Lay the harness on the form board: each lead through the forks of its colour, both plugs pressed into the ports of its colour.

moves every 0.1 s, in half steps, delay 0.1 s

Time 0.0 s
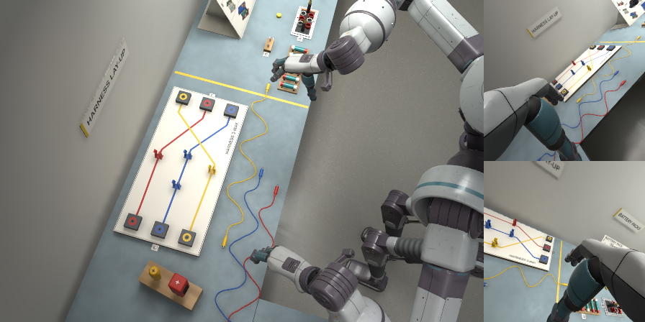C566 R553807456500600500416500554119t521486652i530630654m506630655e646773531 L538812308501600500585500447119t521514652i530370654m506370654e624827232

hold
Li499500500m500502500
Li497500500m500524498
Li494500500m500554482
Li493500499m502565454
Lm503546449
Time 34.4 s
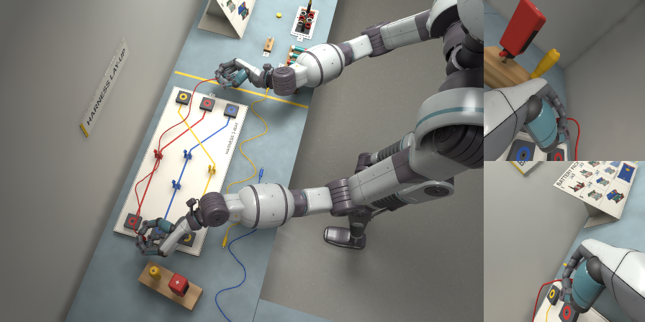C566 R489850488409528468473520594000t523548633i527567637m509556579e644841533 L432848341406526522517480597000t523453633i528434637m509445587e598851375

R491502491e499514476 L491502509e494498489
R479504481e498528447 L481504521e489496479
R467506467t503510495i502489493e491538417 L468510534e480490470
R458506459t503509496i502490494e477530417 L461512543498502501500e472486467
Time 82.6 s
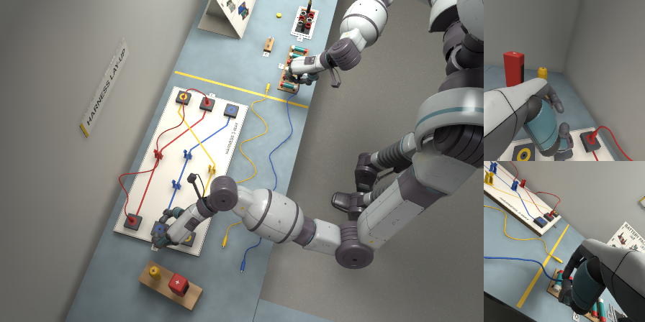C566 R565856494497599512404494527000t523545633i528564636m509554587e657802577 L446845347429568517528505596014t524466633i526418635m509445593e599844335

L452532525524490533500e497518560
R500500500 L451530523524490533500e493512560
L451532523524490533500
L457530522521492527500
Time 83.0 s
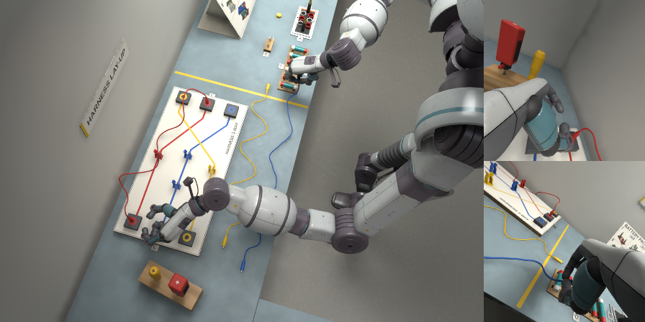C566 R565856494497599512404494527000t523545633i528564636m509554587e657802577 L435850352415548521521494598014t524466633i526418635m509445593e597847347

L471532517515496521500
L479526511511496517500
L484528508509496513500
L488520506507496510500
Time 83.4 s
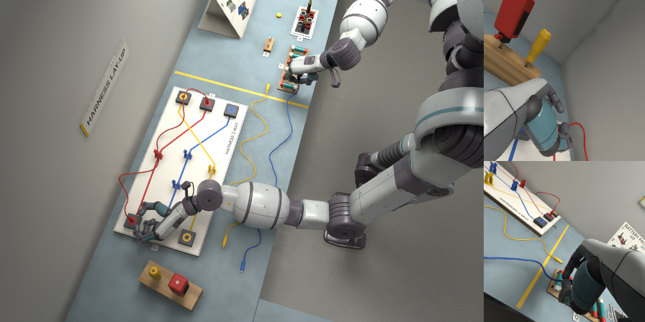C566 R565856494497599512404494527000t523545633i528564636m509554587e657802577 L428855356408531523519485597014t524466633i526418635m509445593e595848358

L493512504
hold
hold
hold
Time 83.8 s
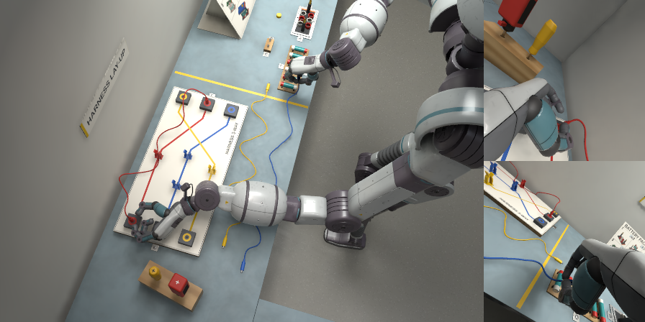C566 R565856494497599512404494527000t523545633i528564636m509554587e657802577 L426857357406526522518483597014t524466633i526418635m509445593e594848362

L496502500
L489504501
L481504503
L478506505
L478504505
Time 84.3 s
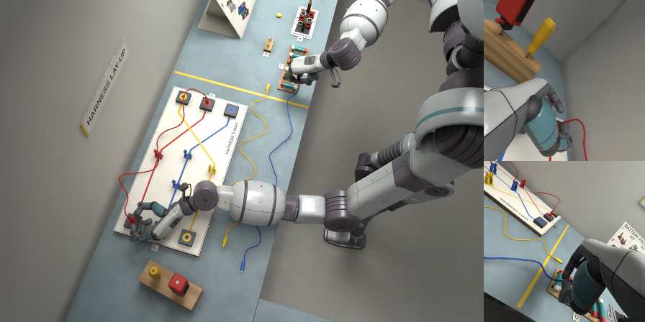C566 R565856494497599512404494527000t523545633i528564636m509554587e657802577 L424858357406526522518483597014t524466633i526418635m509445593e592847363

L479504504
L486502503
L490500503e489494497
hold
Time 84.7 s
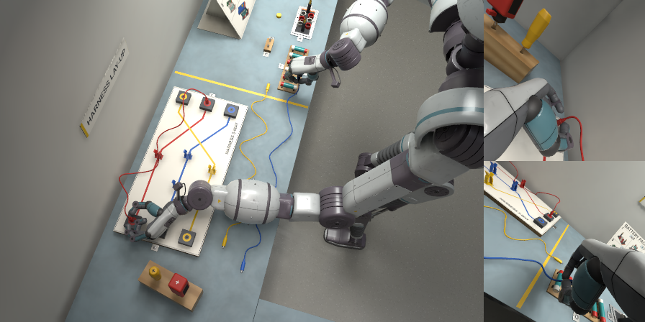C566 R565856494497599512404494527000t523545633i528564636m509554587e657802577 L420859358406526522518483597014t524466633i526418635m509445593e588846364

L499500498
hold
hold
hold
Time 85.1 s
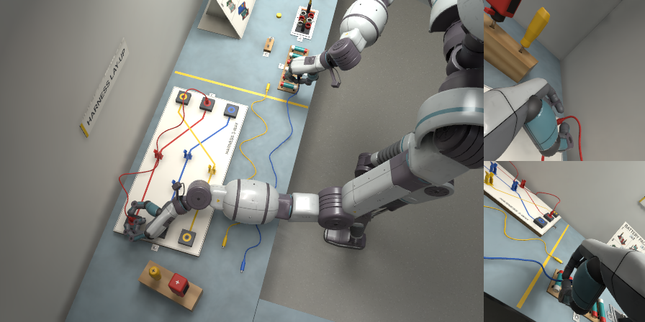C566 R565856494497599512404494527000t523545633i528564636m509554587e657802577 L419859358406526522518483597014t524466633i526418635m509445593e588845364

Lt500497500i500503500
Lt500496500i501505500
Lt500496500
Li501505500
Li500505500
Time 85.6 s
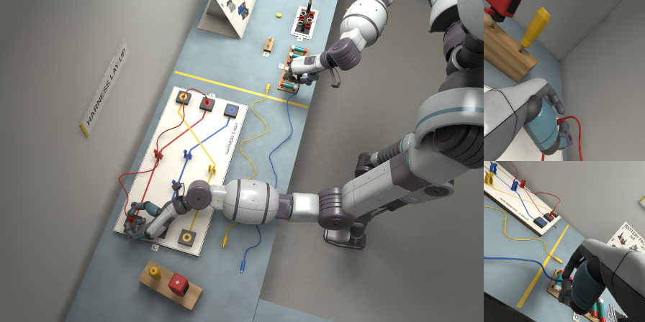C566 R565856494497599512404494527000t523545633i528564636m509554587e657802577 L419859358406526522518483597007t524462634i527424635m509445593e588845364

Lt500498499i500505500
Lt500497500i501505500
Lt500496500i501505500
Lt500496500i501505500
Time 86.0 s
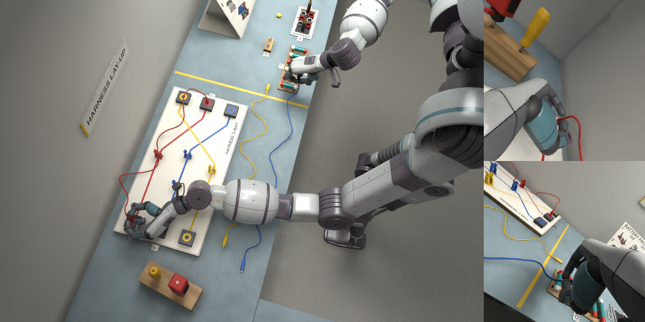C566 R565856494497599512404494527000t523545633i528564636m509554587e657802577 L419859358406526522518483597002t524459633i527429635m509445593e588845364

Lt500501500i500505500
Lt500499499i500500499
Lt500497498i500501498m500501497
Lt500494497i500502497m500501496
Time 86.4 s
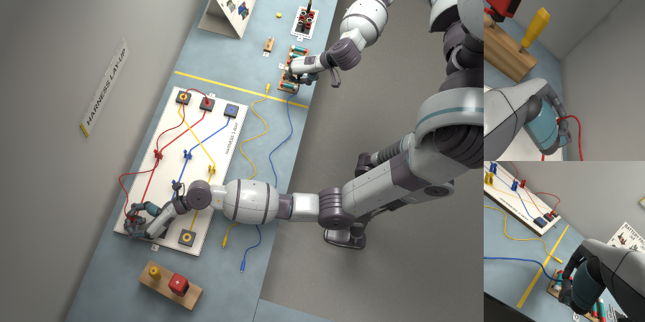C566 R565856494497599512404494527000t523545633i528564636m509554587e657802577 L419859358406526522518483597000t524458633i528433635m509445593e588845364

hold
Lt501495499i501504499m500500496
Lm500500496
Lm500500496
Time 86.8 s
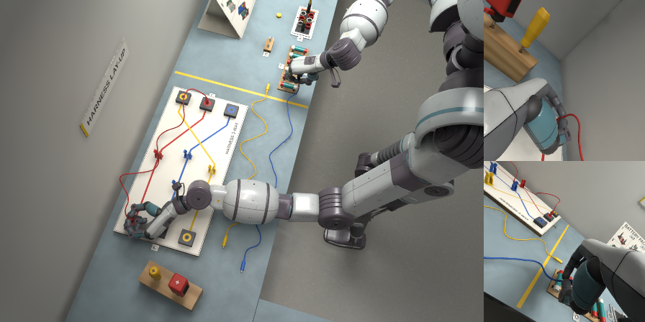C566 R565856494497599512404494527000t523545633i528564636m509554587e657802577 L419859358406526522518483597000t525456632i528433634m509446587e588845364

Lt500495498i500505498m500500496
Lm500500496
L500502500t500493497i501507497m500500496
L500506500t502486493i503513493m500499498
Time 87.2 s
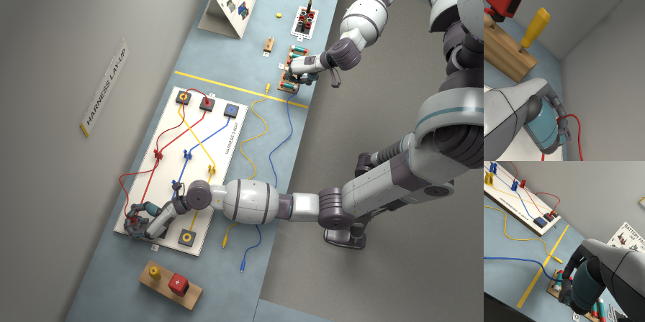C566 R565856494497599512404494527000t523545633i528564636m509554587e657802577 L419858358406526522518483597000t524456633i528434635m509446582e588845364

L500514500t503478488i504520487
L500522500t503477488m500499499
L502532499
L503540501i504519487m500499499
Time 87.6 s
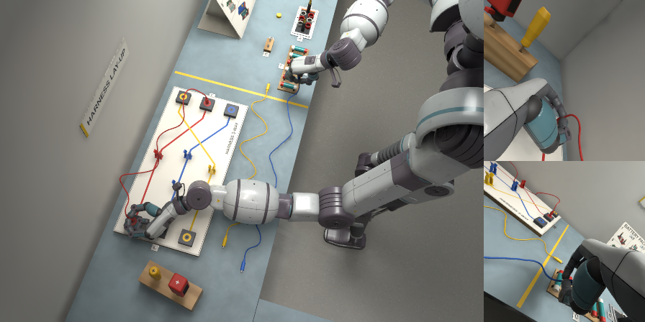C566 R566856494497599512404494527000t523545633i528564636m509554587e657802577 L419859358406526522518483597000t525455632i528435634m509445580e588845364

L504544500
L505536497
L507536496
L503536492
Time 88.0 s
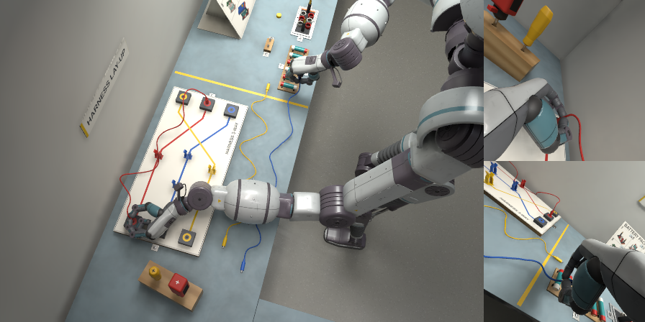C566 R566856494497599512404494527000t523545633i528564636m509554587e657802577 L420860358406526522518484597000t526455632i528435634m509444579e588845365

L495536491
L491536496
L490536503
L496536505
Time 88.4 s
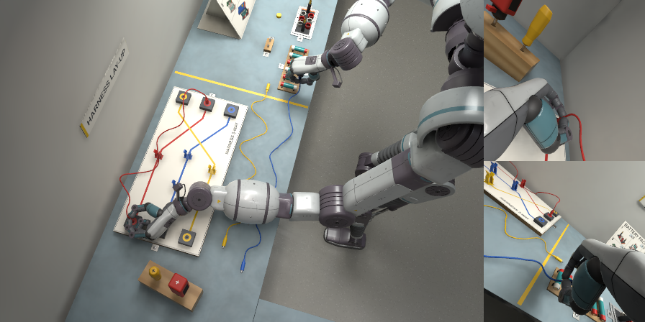C566 R567856494497599512404494527000t523545633i528564636m509554587e657802577 L419861358406526522518484597000t527455632i528435634m509444579e587845364

L503536505
L504536500
L503532496
L497520495
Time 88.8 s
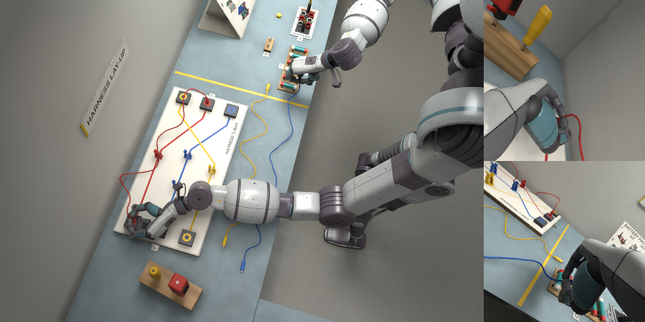C566 R566856494497599512404494527000t523545633i528564636m509554587e657802577 L420861358406526522518484597000t526455632i528435634m509444579e588845365

L495506496e501500493
L495504498
hold
hold
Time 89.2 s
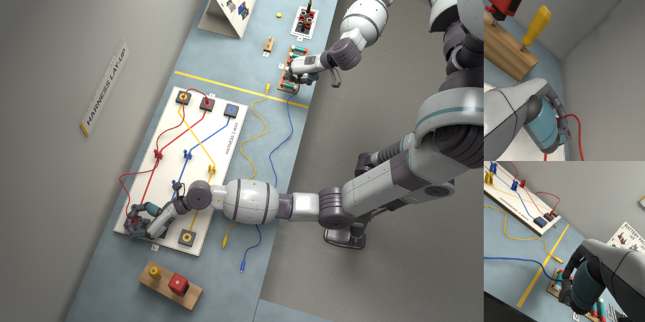C566 R566856494497599512404494527000t523545633i528564636m509554587e657802577 L419860358406527522518483597000t525455632i528435634m509444579e588846364

hold
hold
Lt502481490i503516490
Lt501492496i501504496m500501505
Lt500506501i498489500m500502509
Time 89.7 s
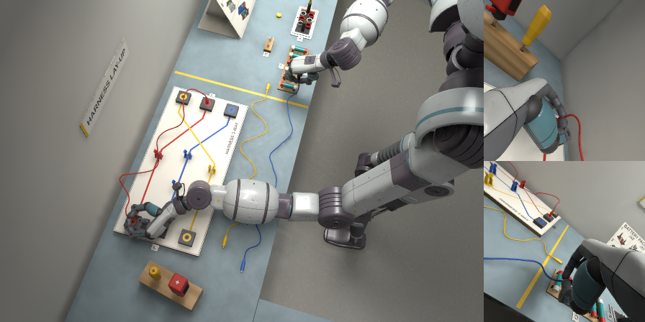C566 R565856494497599512404494527000t523545633i528564636m509554587e657802577 L419860358406526522518483597000t525455632i528435634m509444580e588845364

Lt499511502i497484501m500499509
Lt499512503i497483502m500500508
Lt500507500i499492501
L502502499t500501499
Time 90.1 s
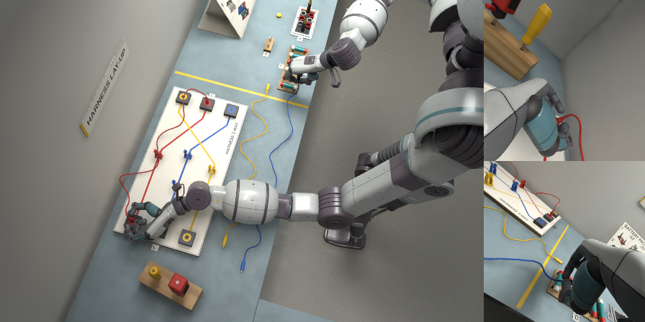C566 R565856494497599512404494527000t523545633i528564636m509554587e657802577 L419861358406526522518483597014t524466634i526418635m509445591e588845364

Li500501500
Li500501500m500500501
hold
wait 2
L504500500
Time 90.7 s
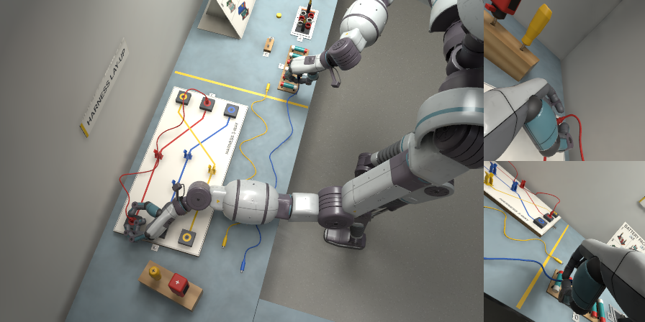C566 R565856494497599512404494527000t523545633i528564636m509554587e657802577 L419860358406526522518483597014t524466633i526418635m509445593e588845364

L509496500
L518488495
L529478492499500498500
L540466486495500494500
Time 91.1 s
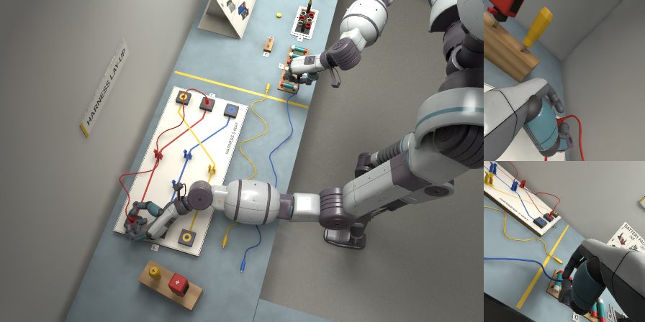C566 R565856494497599512404494527000t523545633i528564636m509554587e657802577 L421859358406526522518483597014t524466633i526418635m509445593e589846363

L549460481486500487500
L552454475478502480500e530506444
L558452472474502475500e526502437
L559450470472502472500e522498437
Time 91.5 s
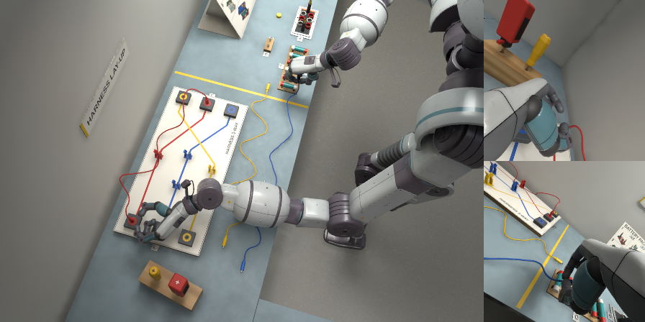C566 R565856494497599512404494527000t523545633i528564636m509554587e657802577 L430852354409536519517490598014t524466633i526418635m509445593e596848357

L560450473471502470500e515494443
L560450471471502470500e511490443
L560450471471502470500e506488447
L555454472474504471500e506486445
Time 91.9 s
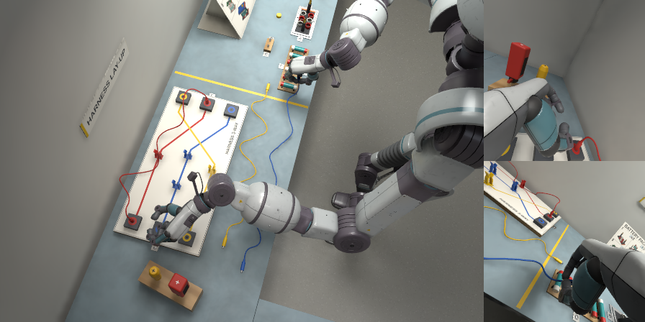C566 R565856494497599512404494527000t523545633i528564636m509554587e657802577 L443842348418556511518506598014t524466633i526418635m509445593e600848345

L554462474476510472500e507484440
L549472473484516472500e511480434
L545482474490524472500
L543488478497528472500
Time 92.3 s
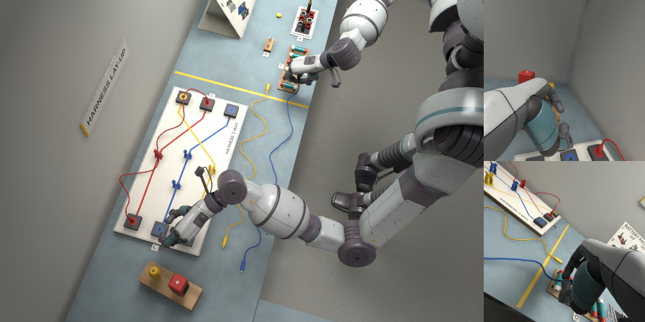C566 R565856494497599512404494527000t523545633i528564636m509554587e657802577 L455835342430572506526517595014t524466633i526418635m509445593e602845333

L544492480499530471500
L542492481500532473500
L539492480500532473500
L541494479500532473500e511460425
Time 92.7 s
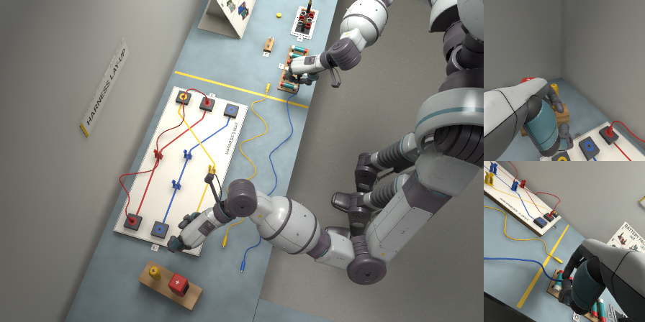C566 R565856494497599512404494527000t523545633i528564636m509554587e657802577 L464833339447583517548512587014t524466633i526418635m509445593e605839319

L539494480499532471500e508456428
L540494482499532471500e504456435
L540494482501530472500e502456443
L540498482501530472500e502458447
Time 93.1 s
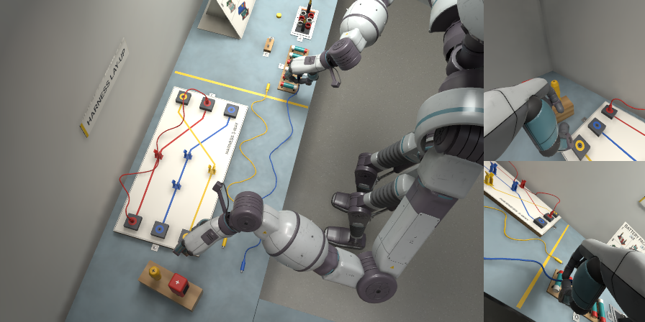C566 R565856494497599512404494527000t523545633i528564636m509554587e657802577 L473832335468591525567503574014t524466633i526418635m509445593e607831305

L540494482500532473500
L539494480500532473500
L540498482499530471500
L538500482499530476500
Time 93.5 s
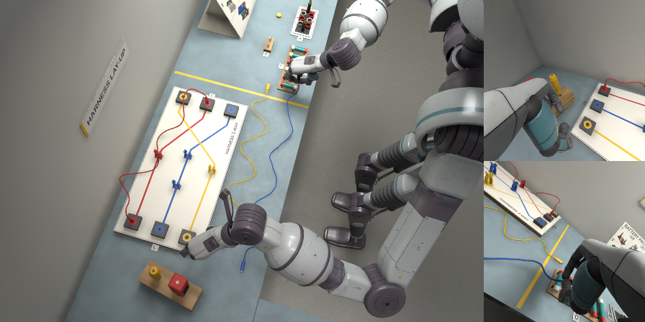C566 R565856494497599512404494527000t523545633i528564636m509554587e657802577 L483832332492595529581489558014t524466633i526418635m509445593e608823295

L538506487495532482500
L541518488489532492500
L543528491485532501500
L544534493484534508500
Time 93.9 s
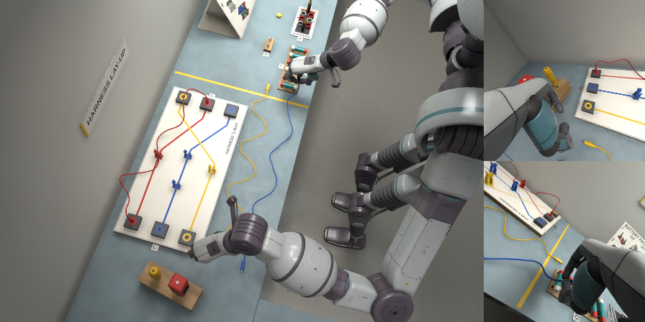C566 R565856494497599512404494527000t523545633i528564636m509554587e657802577 L491833329510596525590481540014t524466633i526418635m509445593e611817288

L544538493483534511500
L544540493482534514500
L544540493482534514500
L545540495484534513500
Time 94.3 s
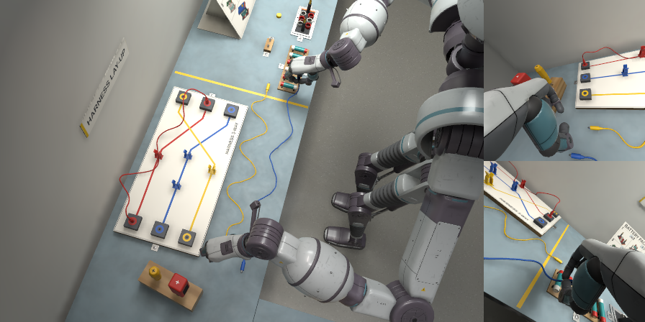C566 R565856494497599512404494527000t523545633i528564636m509554587e657802577 L500840327507599511598491519014t524466633i526418635m509445593e624816283

L545538495484532513500
L545540495484532513500
L543538496483532511500
L536532495487528509500
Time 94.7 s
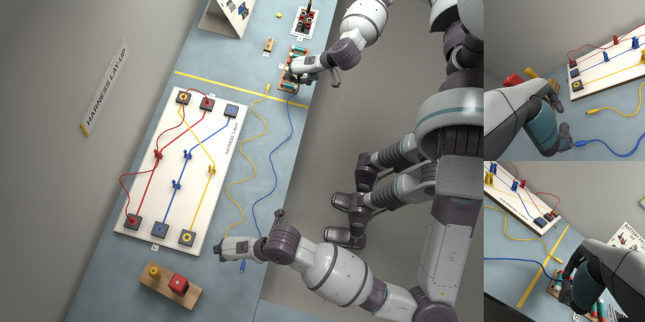C566 R565856494497599512404494527000t523545633i528564636m509554587e657802577 L510849325498600497600502493014t524466633i526418635m509445593e642814279

L527522495490520507500
L516514496494512505500
L506508499
hold
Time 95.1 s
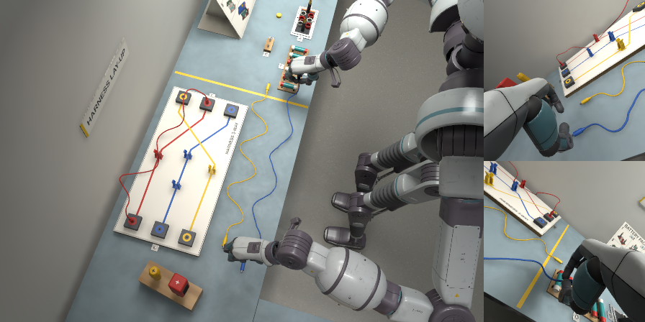C566 R565856494497599512404494527000t523545633i528564636m509554587e657802577 L515853324492599491598506481014t524466633i526418635m509445593e648812278

hold
hold
L501514502
L500532504
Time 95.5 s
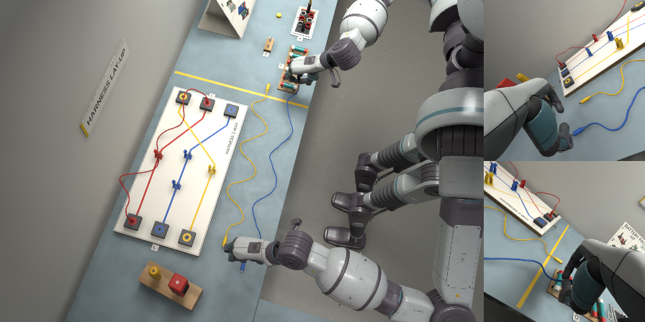C566 R565856494497599512404494527000t523545633i528564636m509554587e657802577 L515854324492599491598506480014t524466633i526418635m509445593e648812278

L501558506500502500500
L502572508500504500500
L502572508
L501560506500502500500
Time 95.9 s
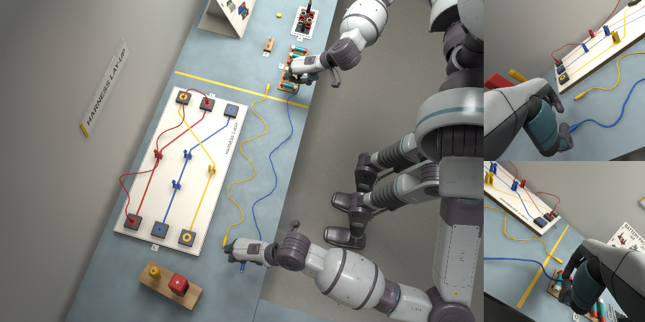C566 R565856494497599512404494527000t523545633i528564636m509554587e657802577 L515864326492599491598506479014t524466633i526418635m509445593e650815281

L502546504
L501534502
L500522500
L499514498
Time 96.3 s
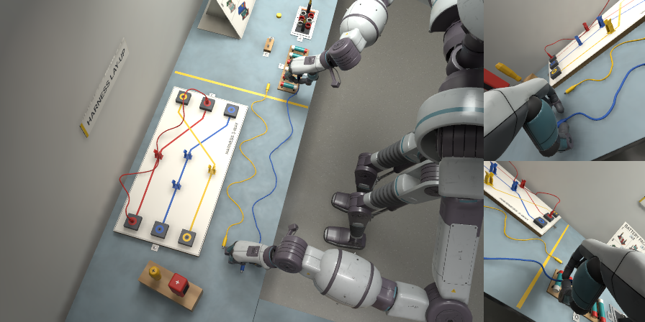C566 R565856494497599512404494527000t523545633i528564636m509554587e657802577 L515874326492599491597506478014t524466633i526418635m509445593e651819283

hold
L500502500
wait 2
L500506500
L500508500
hold
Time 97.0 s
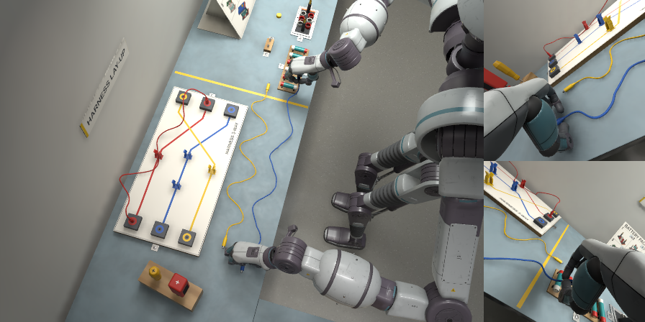C566 R565856494497599512404494527000t523545633i528564636m509554587e657802577 L515875326492599491597506478014t524466633i526418635m509445593e651819284

hold
L500506500t500498501i500503500
L500504500t500496501i500505500
hold
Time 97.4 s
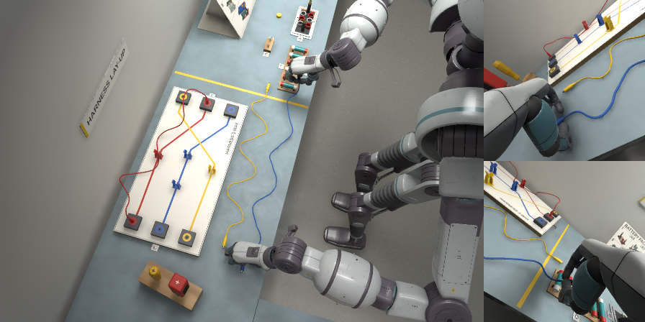C566 R566856494497599512404494527000t523545633i528564636m509554587e657802577 L515875326492599491597506478012t524465633i526419635m509445593e651819284

Li501505500
L497504499t501498500i501505500
Lt501498500i501505500
Lt500498500i500505500
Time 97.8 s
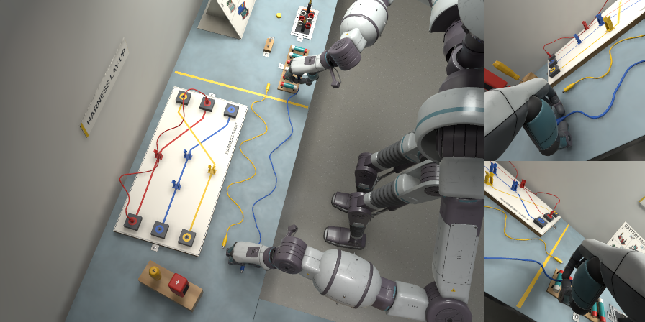C566 R566856494497599512404494527000t523545633i528564636m509554587e657802577 L515875326492599491597506478006t524462633i527426635m509445593e651819284

Lt500497500i500504500
Lt500496500i500504500
Lt500496500i500504500
Lt500496500i500504501
